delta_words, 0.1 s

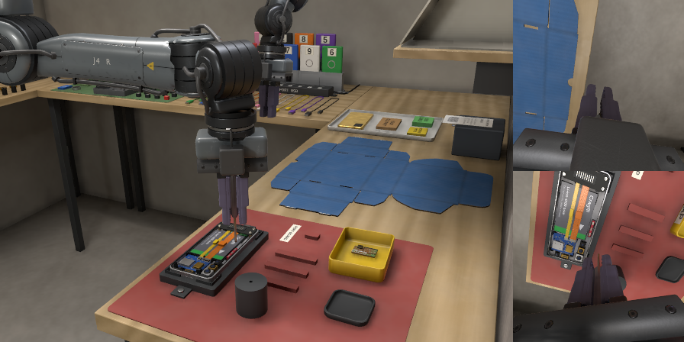R -40 319 632, -1 100 0, 100 1 4, 12. L 20 299 1120, -8 99 -15, -90 0 44, 10. Base. Camera 426, -1 37 93, 100 2 0

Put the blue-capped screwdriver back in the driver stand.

R right 13 up 2 near 44 ccw 28 close 12 L open 1 B500500500
